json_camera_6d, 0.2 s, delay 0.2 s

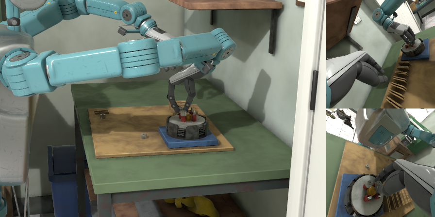R 52 -1 1576, -2 96 29, -89 -15 43, 6, tips 11 36 123, 24 55 125, 7 59 126. L 22 -136 1769, 21 96 16, -83 9 54, 1, tips 16 -35 124, 16 -59 125, 7 -43 74. Base. Camera 561, 1 -96 -29
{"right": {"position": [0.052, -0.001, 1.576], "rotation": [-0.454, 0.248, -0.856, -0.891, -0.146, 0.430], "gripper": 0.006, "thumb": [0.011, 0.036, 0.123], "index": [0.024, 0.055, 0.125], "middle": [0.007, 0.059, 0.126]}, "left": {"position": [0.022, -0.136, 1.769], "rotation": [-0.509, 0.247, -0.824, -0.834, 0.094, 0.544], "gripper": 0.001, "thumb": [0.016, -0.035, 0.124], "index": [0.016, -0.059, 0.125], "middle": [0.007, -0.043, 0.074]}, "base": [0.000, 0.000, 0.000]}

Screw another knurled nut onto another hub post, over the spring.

{"right": {"position": [0.052, -0.001, 1.575], "rotation": [-0.808, 0.161, -0.567, -0.589, -0.250, 0.769], "gripper": 0.000, "thumb": [0.020, 0.056, 0.116], "index": [0.022, 0.046, 0.121], "middle": [0.006, 0.047, 0.120]}, "left": {"position": [0.022, -0.136, 1.769], "rotation": [-0.509, 0.247, -0.824, -0.834, 0.093, 0.543], "gripper": 0.001, "thumb": [0.016, -0.034, 0.124], "index": [0.016, -0.059, 0.125], "middle": [0.007, -0.043, 0.074]}, "base": [0.000, 0.000, 0.000]}
